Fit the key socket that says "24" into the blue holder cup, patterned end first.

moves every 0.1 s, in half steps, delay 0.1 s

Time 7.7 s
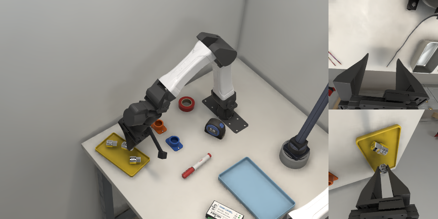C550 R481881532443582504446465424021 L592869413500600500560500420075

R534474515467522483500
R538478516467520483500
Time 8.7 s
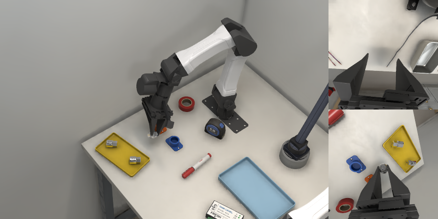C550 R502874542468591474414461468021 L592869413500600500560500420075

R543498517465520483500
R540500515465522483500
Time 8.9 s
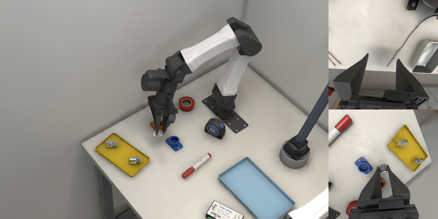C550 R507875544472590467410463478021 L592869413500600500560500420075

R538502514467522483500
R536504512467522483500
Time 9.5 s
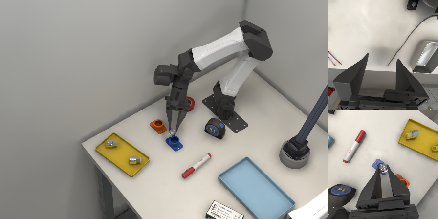C550 R519877549480582446402480506021 L592869413500600500560500420075

R504500501476516493500
R500498498485510497500
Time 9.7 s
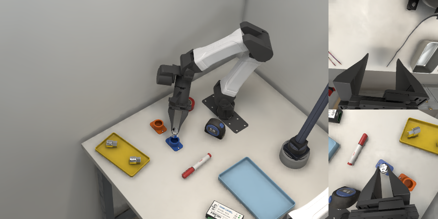C550 R520878550481578441402485513021 L592869413500600500560500420075

R498496498489504498500
R495494497494502501500
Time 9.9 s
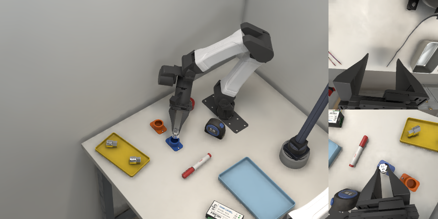C550 R521878550481576438402488516021 L592869413500600500560500420075

hold
R496494499
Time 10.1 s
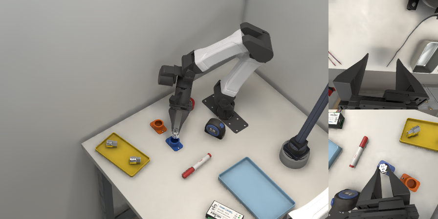C550 R521878550480576438402488517021 L592869413500600500560500420075

hold
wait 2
R497500495492498502500
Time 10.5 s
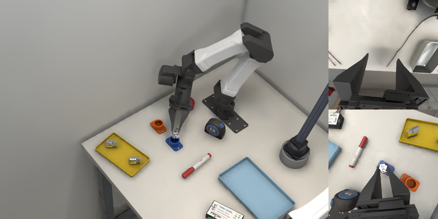C550 R520878550480576438402488517021 L592869413500600500560500420075

R497506495489498505500
R497508495
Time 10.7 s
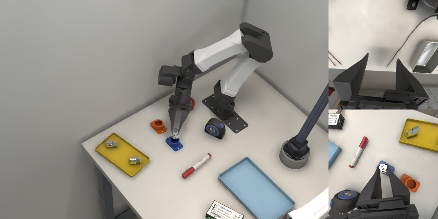C550 R520879550480575437402488517021 L592869413500600500560500420075

R497506497
R497506497
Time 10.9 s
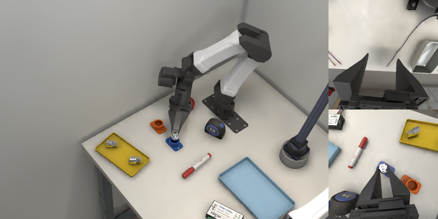C550 R520880549480573435402488517021 L592869413500600500560500420075

R497506497496500501500
R497506497
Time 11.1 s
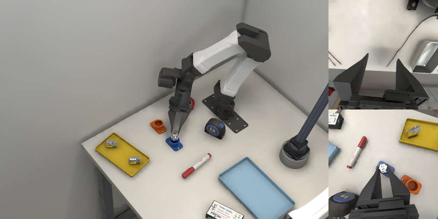C550 R520881549479573435402488517021 L592869413500600500560500420075

R499506494494500501500
R499508494492500502500
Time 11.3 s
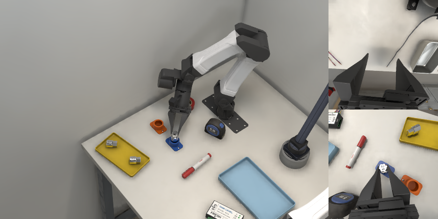C550 R520882549479573435402488517021 L592869413500600500560500420075

R499512496492500502500
R498514498
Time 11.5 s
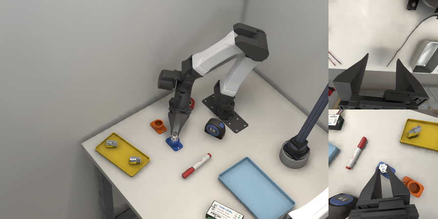C550 R520883549479571433402488517021 L592869413500600500560500420075

R498512498495498503500
R498508498495498503500
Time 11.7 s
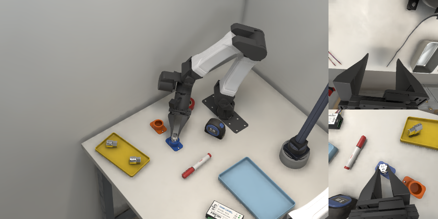C550 R520885549479571433402488517021 L592869413500600500560500420075

R500506498
R498500498494500501500
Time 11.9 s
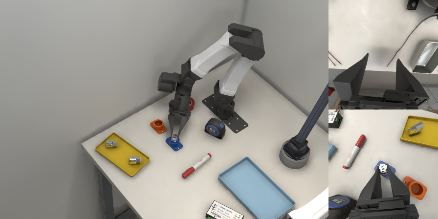C550 R520886549479570432402487517021 L592869413500600500560500420075

hold
hold
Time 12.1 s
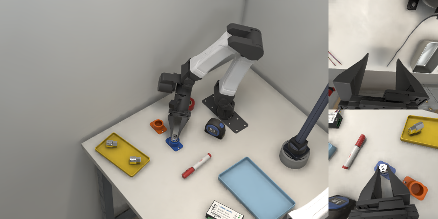C550 R520887549479570432402488517021 L592869413500600500560500420075

R500496498497500503519
hold
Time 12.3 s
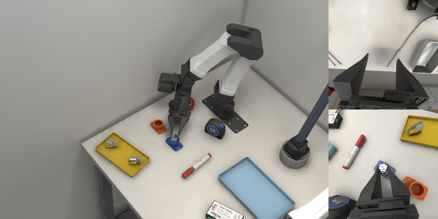C550 R520887549479570431402488517021 L592869413500600500560500420075

hold
hold
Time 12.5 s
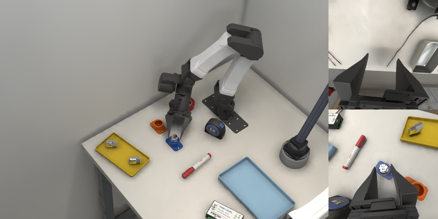C550 R520886549479569431402487517040 L592869413500600500560500420075

R500494498498500500505
R500478500
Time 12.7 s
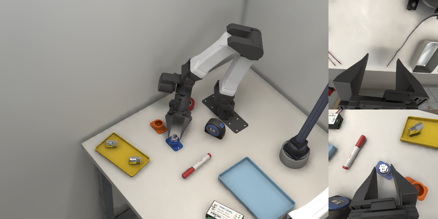C550 R520886549479569431402487517045 L592869413500600500560500420075

R499456504498500500511
R503426514
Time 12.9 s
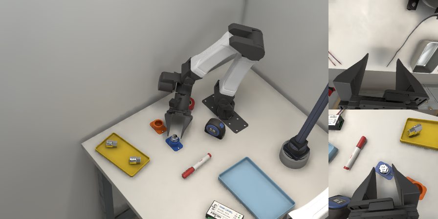C550 R520884549479569431402487517055 L592869413500600500560500420075

R505406523500500500504
R510412526
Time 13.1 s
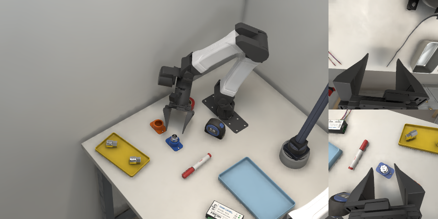C550 R520877551478569431402487517060 L592869413500600500560500420075

R510434524
R507462515
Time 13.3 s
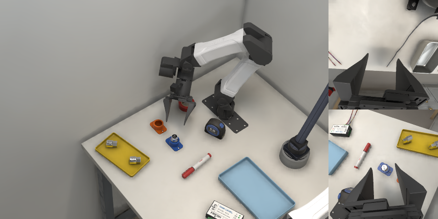C550 R521869554479569431402487517060 L592869413500600500560500420075

hold
hold
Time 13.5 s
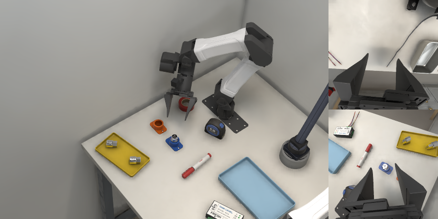C550 R521867555479569431402487517060 L592869413500600500560500420075

hold
hold
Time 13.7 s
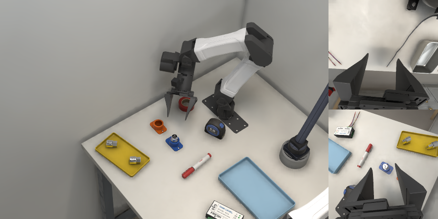C550 R521866555479570431402488518060 L592869413500600500560500420075

hold
hold
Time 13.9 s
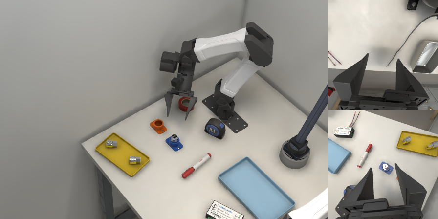C550 R521866555479570431402488518060 L592869413500600500560500420075

hold
hold
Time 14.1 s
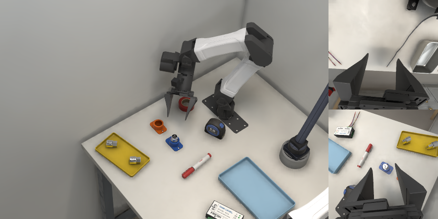C550 R521866555479570431402488518060 L592869413500600500560500420075

hold
hold
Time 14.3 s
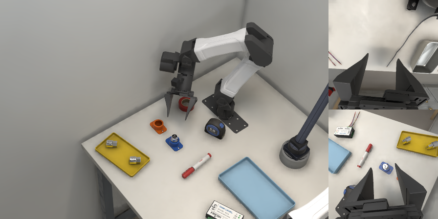C550 R521866555479570431402488518060 L592869413500600500560500420075

done
